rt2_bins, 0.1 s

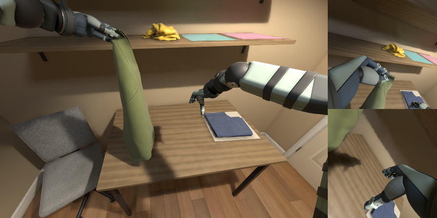R 591 -202 1161, 0 0 -100, 97 25 0, 81, tips 13 -11 103, 18 89 104, 3 90 105, -10 90 102. L 596 104 1464, 24 -88 -42, -96 -26 0, 0, tips 10 -32 105, 18 -41 105, 3 -42 106, -11 -39 102. Base. Head -5 38. Camera 141 -7 1514, 78 -7 -62, -8 -100 0

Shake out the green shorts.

0 128 128 128 128 128 128 0 128 128 128 128 128 128 128 128 128 128 128 128 128 128 128 128 128 128 255 128 128 128 128 128 128 128 128 128 128 128 128 128 128 128 128 128
